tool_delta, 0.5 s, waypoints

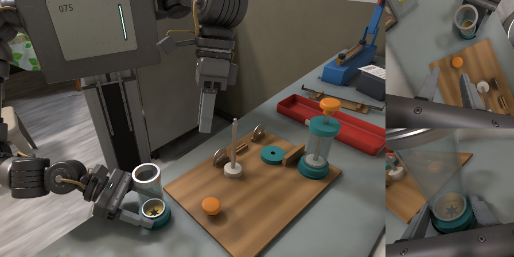R -119 516 411, 91 39 -16, -18 0 -98, 67. L 7 295 432, -15 94 -30, -5 30 95, 36. Camera 544, -3 58 81, 100 5 0

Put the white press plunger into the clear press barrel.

R500500501500500500493 L400577470515527433500
